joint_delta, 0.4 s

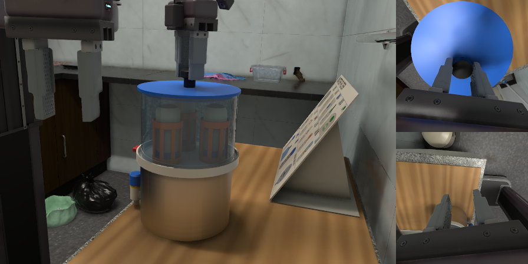R joints 31 27 35 91 0 26 -135, 390 -388 293, 0 0 -100, -97 -25 0, 41. L joints -37 37 32 68 0 43 -92, 433 -94 310, 0 0 -100, 77 -64 0, 35. Torso joints 927. Base. Camera 636 -704 375, -28 92 -27, 95 30 4

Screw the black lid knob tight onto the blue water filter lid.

R500499500501500499500500 L500494504507500496500495 B500500500
